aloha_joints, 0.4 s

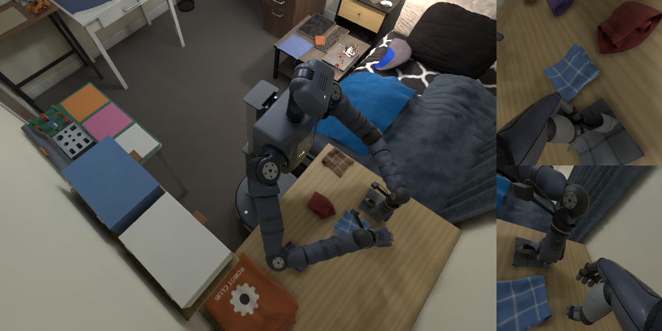R joints 54 40 -59 103 62 -56 4, 562 -80 147, 9 11 -99, 64 76 14, 50, tips 15 14 125, 21 79 126, 4 80 125, -13 80 121, -27 82 110. L joints 50 18 -56 77 55 -91 -44, 535 98 28, 0 47 -88, 0 88 47, 0, tips 14 -43 124, 22 -52 126, 2 -48 126, -12 -47 122, -28 -49 109. Torso joints 720. Base. Camera 301 -566 1310, -29 33 -90, 79 62 -3
[0.876, 0.306, -0.986, 1.352, 0.959, -1.585, -0.768, 0.00, 0.014, -0.043, 0.124, 0.022, -0.052, 0.126, 0.002, -0.048, 0.126, -0.012, -0.047, 0.122, -0.028, -0.049, 0.109, 0.946, 0.694, -1.030, 1.792, 1.087, -0.979, 0.066, 0.53, 0.015, 0.014, 0.125, 0.021, 0.079, 0.126, 0.004, 0.080, 0.125, -0.013, 0.080, 0.121, -0.027, 0.082, 0.110, 0.720, 0.000, 0.000, 0.000]

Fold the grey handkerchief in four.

[0.887, 0.305, -1.010, 1.352, 0.987, -1.590, -0.902, 0.00, 0.019, -0.076, 0.107, 0.019, -0.029, 0.116, 0.005, -0.039, 0.121, -0.013, -0.048, 0.122, -0.028, -0.049, 0.109, 0.946, 0.694, -1.030, 1.792, 1.087, -0.979, 0.066, 0.53, 0.015, 0.014, 0.125, 0.021, 0.079, 0.126, 0.004, 0.080, 0.125, -0.013, 0.080, 0.121, -0.027, 0.082, 0.110, 0.720, 0.000, 0.000, 0.000]
